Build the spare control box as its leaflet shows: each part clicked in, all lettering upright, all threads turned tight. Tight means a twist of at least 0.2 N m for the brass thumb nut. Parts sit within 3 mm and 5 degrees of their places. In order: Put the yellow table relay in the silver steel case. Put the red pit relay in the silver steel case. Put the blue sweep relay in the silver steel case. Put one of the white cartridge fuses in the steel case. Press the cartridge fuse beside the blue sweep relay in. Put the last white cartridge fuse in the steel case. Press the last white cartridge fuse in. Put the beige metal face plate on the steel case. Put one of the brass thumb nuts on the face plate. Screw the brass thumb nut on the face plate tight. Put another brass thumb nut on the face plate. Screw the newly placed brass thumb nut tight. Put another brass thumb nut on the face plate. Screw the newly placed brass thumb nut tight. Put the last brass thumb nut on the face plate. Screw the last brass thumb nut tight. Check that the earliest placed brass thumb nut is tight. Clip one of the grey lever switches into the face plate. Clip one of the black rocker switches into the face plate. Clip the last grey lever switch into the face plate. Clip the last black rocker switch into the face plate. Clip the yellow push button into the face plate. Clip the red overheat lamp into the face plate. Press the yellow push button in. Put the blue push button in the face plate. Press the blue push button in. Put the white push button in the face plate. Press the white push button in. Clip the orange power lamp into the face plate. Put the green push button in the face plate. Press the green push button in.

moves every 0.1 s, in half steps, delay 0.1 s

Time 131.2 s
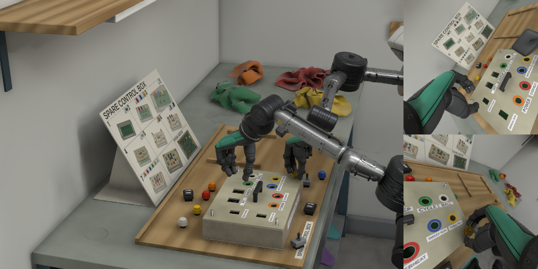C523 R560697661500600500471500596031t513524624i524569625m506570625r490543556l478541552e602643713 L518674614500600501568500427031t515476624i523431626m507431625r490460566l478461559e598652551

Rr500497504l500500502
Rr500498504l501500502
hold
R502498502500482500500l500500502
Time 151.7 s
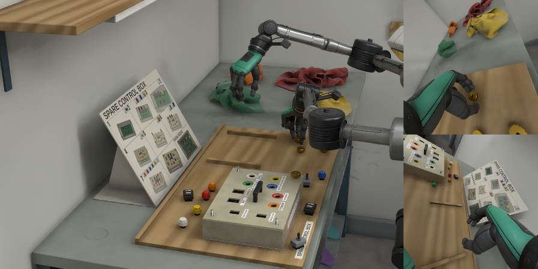C523 R533674757500600500422500437037t515521624i523572625m506573625r490540566l479539560e630649774 L575712758500600500520500402036t515479624i523428626m507428625r490460566l478461559e577661649

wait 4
L502498500
hold
hold
hold
Lt500495500i500506500m500505500
hold
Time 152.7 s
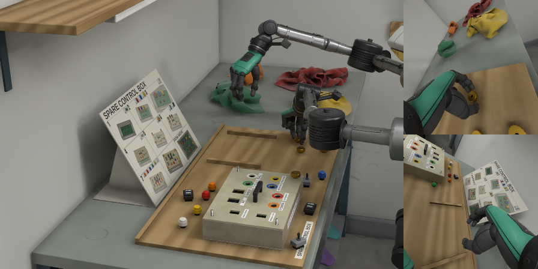C523 R533674757500600500422500437037t515521624i523572625m506573625r490540566l479539560e630649774 L575712758500600500520500402036t515479624i523428626m507428625r490460566l478461559e577661649

Lt500495500i500506500m500505500
Lt500496500i500506500m500505500
Lt500496500i500506500m500505500
Lt500496500i500507500m500505500
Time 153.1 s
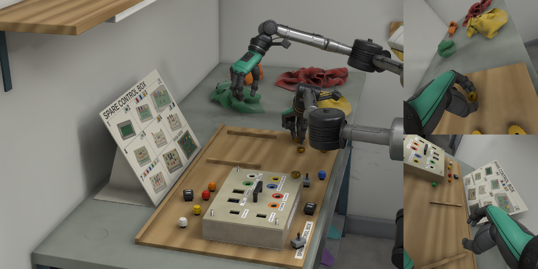C523 R533674757500600500422500437037t515521624i523572625m506573625r490540566l479539560e630649774 L575712758500600500520500402023t515473624i523435626m507434625r490460566l478461559e577661649

Lt499500500i500503500m500501500
Lt500495499i500503499m500502499
Lt501490497i499504498m499503498r500500497l501499498
Lt501487497i499505498m499505498
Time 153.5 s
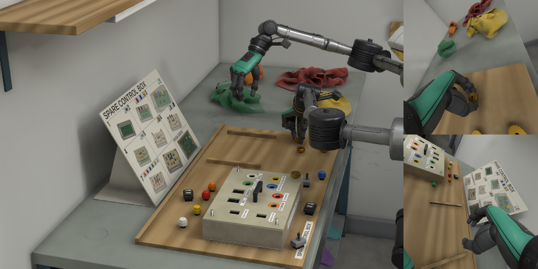C523 R533674757500600500422500437037t515521624i523572625m506573625r490540566l479539560e630649774 L575712758500600500520500402020t515473625i524439626m507436626r490460566l478461559e577661649

L499494496500498500500t501488497r500500497l501499497
L494482489500492500500t501488497i499506498m500506498r500500497
L482472471500478500500l500500498e485472474
L464468444500456498500r500500497l500500498
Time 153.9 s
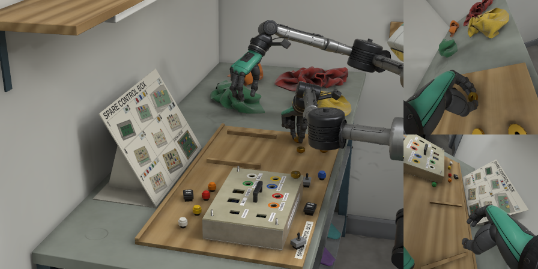C523 R533674757500600500422500437037t515521624i523572625m506573625r490540566l479539560e630649774 L575711757500600500523500403018t515471624i524439626m506437625r490459562l479460556e577660648

L452466420498440498500
L443468407498430500500i499506498r500500497l500499498
L438470402498426500500e482464440
L437472400498424500500r499499498l500499498e488466447
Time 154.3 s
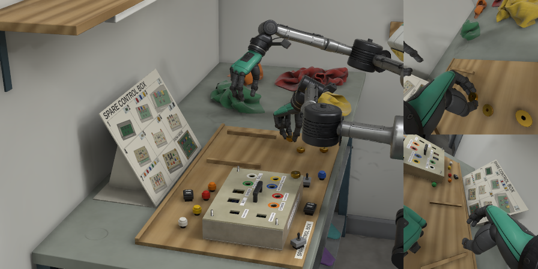C523 R533674757500600500422500437037t515521624i523572625m506573625r490540566l479539560e630649774 L565704742500600500560500420018t515471624i524440626m506437625r491460559l479460554e571653636

L437472400498422500500e491472455
L437474400498422498500e494478458
L435476401496422499500r500499499l500499499e496484468
L435476401496422501500e498484470
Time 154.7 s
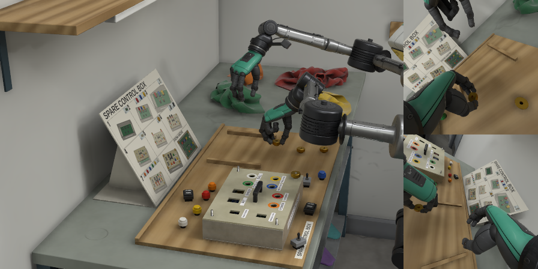C523 R533674757500600500422500437037t515521624i523572625m506573625r490540566l479539560e630649774 L551698720500600501594500466018t515471624i524440625m506437625r490459557l478459552e568647625

L437478398496422501500e498488472
L437476398498422500500e499488474
L437480398498422498500e498494482
L435482399498422498500e501486484
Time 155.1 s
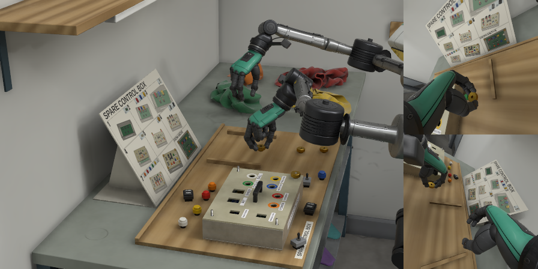C523 R533674757500600500422500437037t515521624i523572625m506573625r490540566l479539560e630649774 L537693699500600501597500523018t515471624i524440625m506437625r490458556l478458551e568644618

L441482406496428499500e506468489
L451488418496438501500e507462496
L464492440498454500500e507470496
L477500464500470500500e504484501
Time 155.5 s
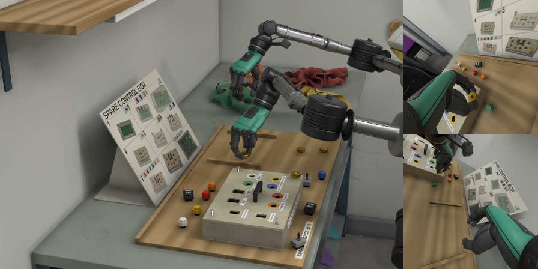C523 R533674757500600500422500437037t515521624i523572625m506573625r490540566l479539560e630649774 L524689679500600500573500569018t515471624i524440625m506437625r490458556l478458551e569639615

L488504482498484500500e503492504
L496502493
L500500498
hold
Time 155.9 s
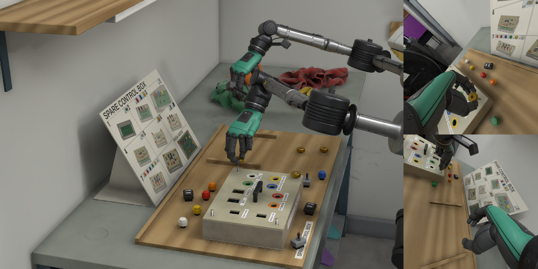C523 R533674757500600500422500437037t515521624i523572625m506573625r490540566l479539560e630649774 L521690674500600500562500579018t515471624i524440625m506437625r490458556l478458551e569637615

hold
L500502502
L499506504502500498500
L498508502
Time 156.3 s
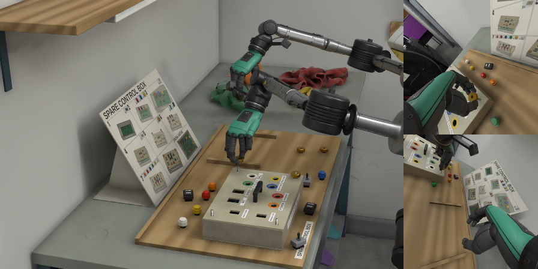C523 R533673757500600500422500437037t515521624i523572625m506573625r490540566l479539560e630649774 L521690674500600500562500579018t515471624i524440625m506437625r490458556l478458551e569637616

L500506500
L500506500
L502506500
L502508500
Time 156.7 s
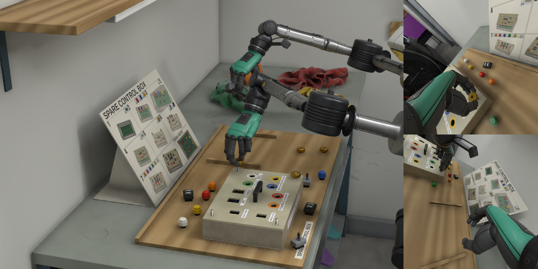C523 R533674757500600500422500437037t515521624i523572625m506573625r490540566l479539560e630649774 L521692674501600500562499579018t515471624i524440625m506437625r490458556l478458551e569638616

L500508500
L500510500
L500510500
L502508500
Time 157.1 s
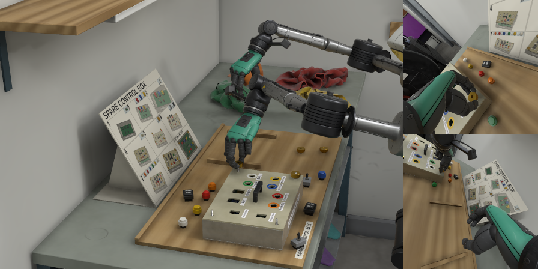C523 R533674757500600500422500437037t515521624i523572625m506573625r490540566l479539560e630649774 L521694674501600500562499579018t515471624i524440625m506437625r490458556l478458551e569639616

L502506500
L500504500
hold
hold
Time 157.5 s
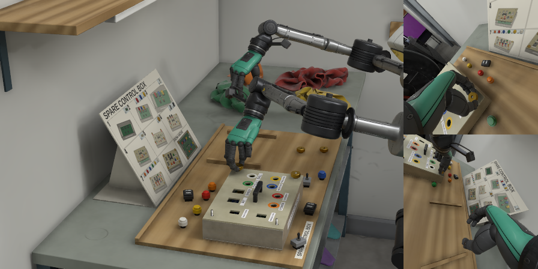C523 R533674757500600500422500437037t515521624i523572625m506573625r490540566l479539560e630649774 L521696674501600500562499579018t515471624i524440625m506437625r490458556l478458551e569640616

Lt501491498i499505499m500505499r500499500
Lt500497499i500502499m500502499
Lt500501500i500499500m500499500r500501500
Lt500501500i500499500m500499500r500501500
Lt500502500i500498500m500498500
Lt500502500i500498500m500498500
Lt500505500i500493500m500494500r500500501l500501501
Li500492500r500502503l500500503
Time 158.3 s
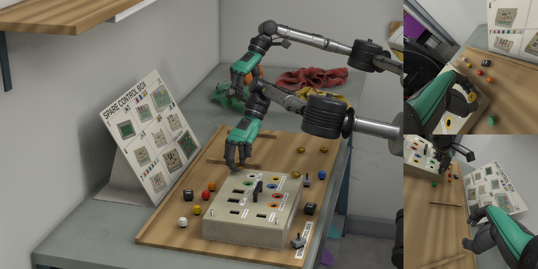C523 R533674757500600500422500437037t515521624i523572625m506573625r490540566l479539560e630649774 L521696675501600500562499579024t515474624i524436626m506434626r490458556l478458551e569640616

Lr500501506l500501504
Ll501502506
Lr500500503l501502503
Lr500500502l500500502
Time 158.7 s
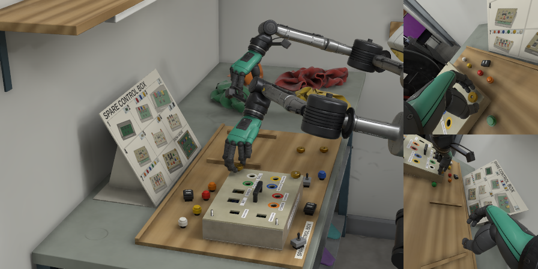C523 R533674757500600500422500437037t515521624i523572625m506573625r490540566l479539560e630649774 L521696675501600500562499579033t515477624i524429626m506429626r490460562l478460557e569640616

L501500496r500500502l500500502
L502502479r500500502
L503504465500500502500r500500502
L499502462r500500502
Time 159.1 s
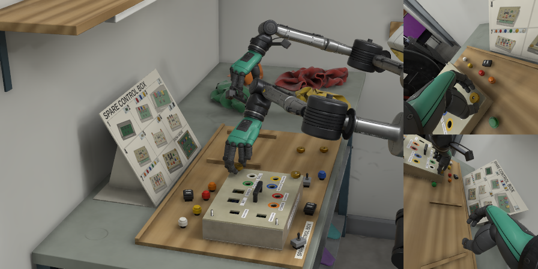C523 R533674757500600500422500437037t515521624i523572625m506573625r490540566l479539560e630649774 L521696672501600500562499579035t515479625i524429626m506429626r490460565l478460559e568640614

L491500467l501501501
L479500476t500494500
L471500485t501493499e500496502
L467500500t504491499
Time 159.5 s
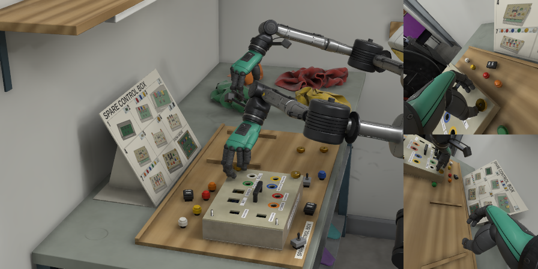C523 R534673757500600500422500437037t515521624i523572625m506573625r490540566l479539560e630649774 L519696666500600501562499578039t510483625i524429626m506429626r490460566l479461560e568640608

L471500516t508491499
L481500528t511495500
L494502534t510501501
L511502533t507506502
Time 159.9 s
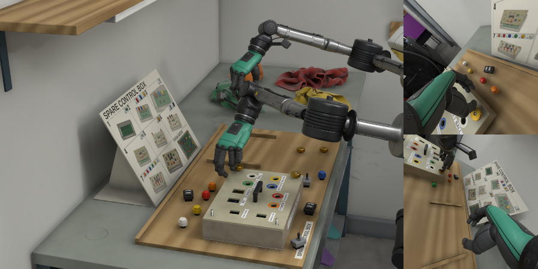C523 R533674756500600500422500437037t515521624i523572625m506573625r490540566l479539560e630649774 L514696669500600501562499579025t515469622i524429626m506429626r490460566l479461560e568640612

L523500524t504508502
L531500510t500510502
L530500498t497509502
L524500485t495507501
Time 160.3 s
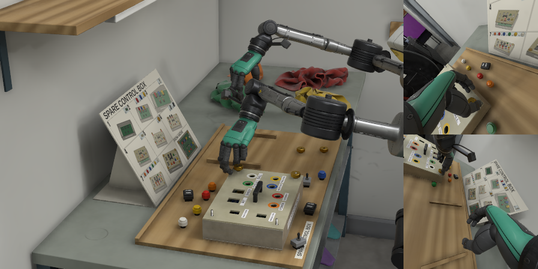C523 R533674757500600500422500437037t515521624i523572625m506573625r490540566l479539560e630649774 L518696673500600500562500579033t522477625i524429626m506429626r490460566l479461560e568640615

L518500476t493503500
L504498471t492500499
L492498469t493496499e502492479
L479498478t497494499
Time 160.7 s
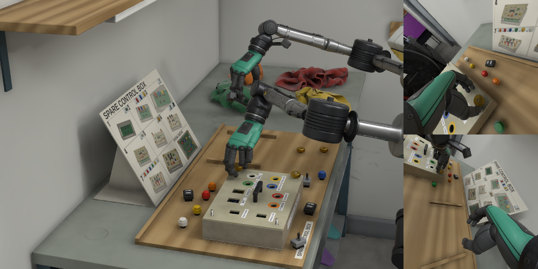C523 R533674757500600500422500437037t515521624i523572625m506573625r490540566l479539560e630649774 L521696668500600501562500579042t515485625i524429626m506429626r490460566l479461560e568640610

L473498487t499492499
L470500502t503491499
L471500516t506491500
L479500527t510493500
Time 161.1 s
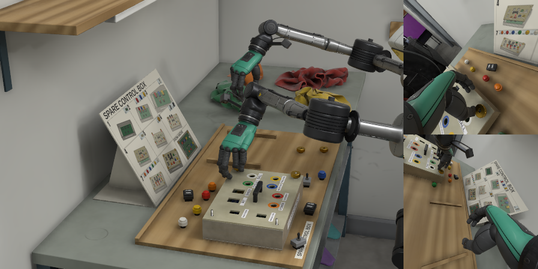C523 R534673756500600500422500437037t515521624i523572625m506573625r490540566l479539560e630649774 L516696666501600500562500578034t505478623i524429626m506429626r490460566l479461560e568639609

L492500534t512499501
L511502533t511504502
L523502526t507508502
L529502513t502511502
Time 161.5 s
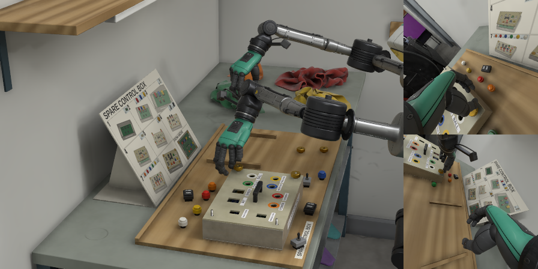C523 R533674757500600500422500437037t515521624i523572625m506573625r490540566l479539560e630649774 L515696672500600500562500579024t520467623i524429626m506429626r490460566l479461560e568640615

L531500500t498512502
L526500487t495511502
L520500476t493507501
L506498470t491502500e503490473
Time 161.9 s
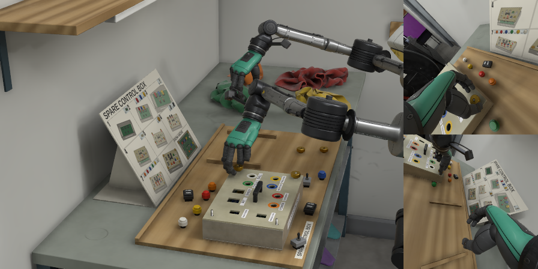C523 R533674757500600500422500437037t515521624i523572625m506573625r490540566l479539560e630649774 L520696671500600500562500579039t522483625i524429626m506429626r490460566l479461560e568640613

L492498471t492498499
L480498480t495495499
L473500487t497491499
L469500500t501489499
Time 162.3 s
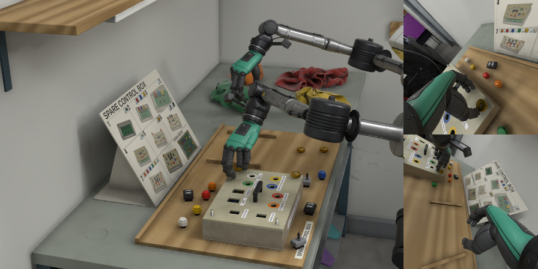C523 R534673757500600500422500437037t515521624i523572625m506573625r490540566l479539560e630649774 L519696666500600500562499578043t509487625i524429626m506429626r490460566l479461560e569639609

L470500514t506488500
L481500526t511490500
L492500534t514496501
L509502535t512503501
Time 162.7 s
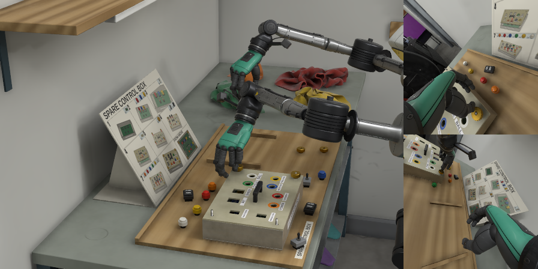C523 R533673756500600500422500437037t515521624i523572625m506573625r490540566l479539560e630649774 L514696668500600500562500579025t510469622i524429626m506429626r490460566l479461560e568640612

L522502526t508508502
L529500513t503511502
L533500500t498512502
L528500486t495511502
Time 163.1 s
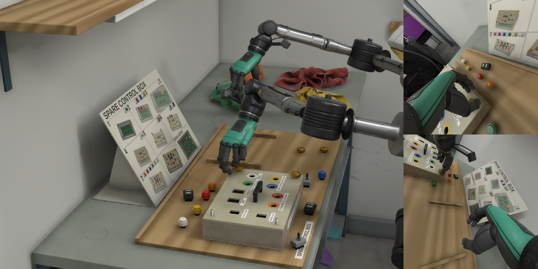C523 R533674757500600500422500437037t515521624i523572625m506573625r490540566l479539560e630649774 L518696673500600501562500579029t524473624i524429626m506429626r490460566l479461560e568640615

L518500476t493508501
L505500473t492502500e502492477
L494500471t492498500
L494498481t493493499
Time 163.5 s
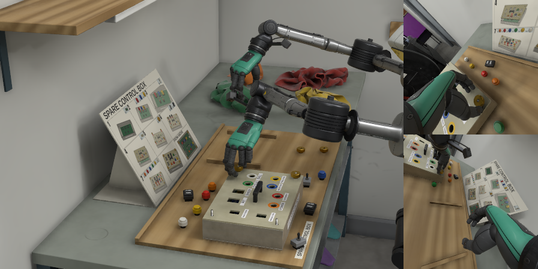C523 R533674757500600500422500437037t515521624i523572625m506573625r490540566l479539560e630649774 L521696668500600501562500578044t518487625i524429626m506429626r490460566l479461560e568639610

L496498491t495490499
Lt499490499
Lt501492499
Lt502495499
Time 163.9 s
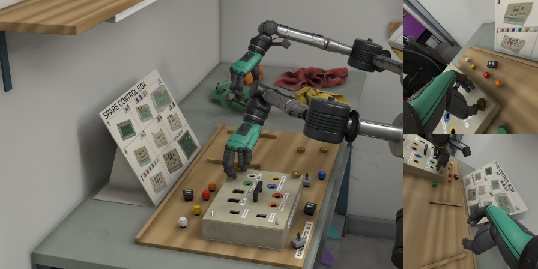C523 R533674757500600500422500437037t515521624i523572625m506573625r490540566l479539560e630649774 L520696666500600500562500579035t511478624i524429626m506429626r490460566l479461560e569639608

Lt503497500
L493500497t503498500
L480500494t503499500
L471500500t504499500
L471500510t506499500
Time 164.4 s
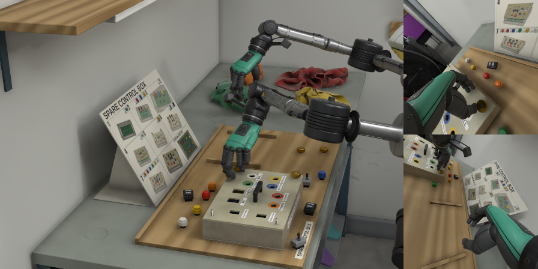C523 R533673757500600500422500437037t515521624i523572625m506573625r490540566l479539560e630649774 L518696666500600500562500579033t511476624i524429626m506429626r490460566l479461560e569639608

L472500514t507501501
L474500505t507504501
L484502509t504504501
L491500528t499502501
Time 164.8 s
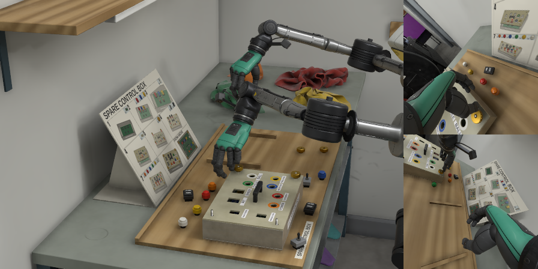C523 R533674757500600500422500437037t515521624i523572625m506573625r490540566l479539560e630649774 L512696667500600500562499579032t517475624i524429626m506429626r490460566l479461560e568640612

L507498544t498502500
L527498544
L542500526t499500500e502490510
L549500502t499500500
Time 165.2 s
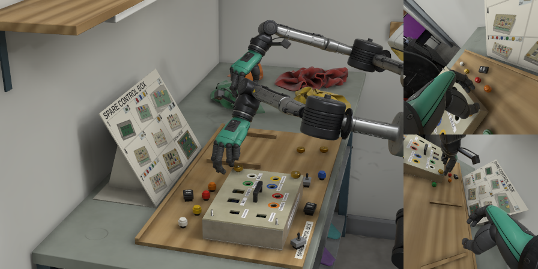C523 R533674757500600500422500437037t515521624i523572625m506573625r490540566l479539560e630649774 L514696675500600500562500579034t516478624i524429626m506429626r490460566l479461560e568641619

L539498490
L519498492
hold
hold
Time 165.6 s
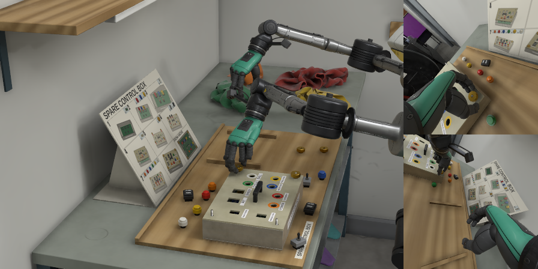C523 R533673757500600500422500437037t515521624i523572625m506573625r490540566l479539560e630649774 L521696674500600501562500579034t515478624i524429626m506429626r490460566l479461560e569639616

hold
hold
L502500500t500495500i500506500m500506500
hold
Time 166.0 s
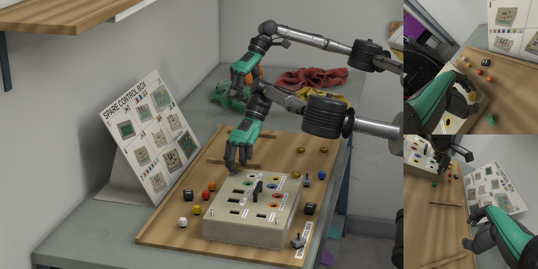C523 R533674757500600500422500437037t515521624i523572625m506573625r490540566l479539560e630649774 L521696674500600500562500579034t515478624i524429626m506429626r490460566l479461560e569639616

Lt500495500i500506500m500506500
L500500502500504500500t500496500i500504500m500504500
L502500500500524500500t500499500i500501500m500502500
L502500500500550500500t500493498i499504499m500505498r500500499l500500498
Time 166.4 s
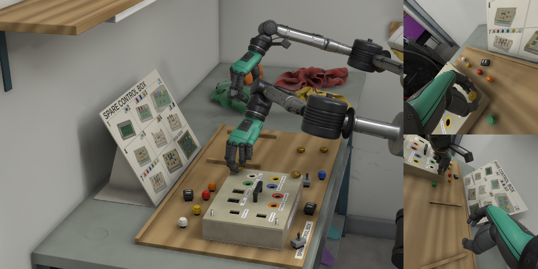C523 R533674757500600500422500437037t515521624i523572625m506573625r490540566l479539560e630649774 L521697675500600500564500576022t515471624i524436626m506435626r490460566l479461560e569640615

L502500500500574500500t501485495i498508497m500508496r500500497l500500497
L502498500502590500500t501485495i498509497m500508496e510492416
L502498500502596500500t501485495i499510497m500508496r500500497l501500497
L504498501502598500500t501482494i499511497m500510496r500500497e518506415
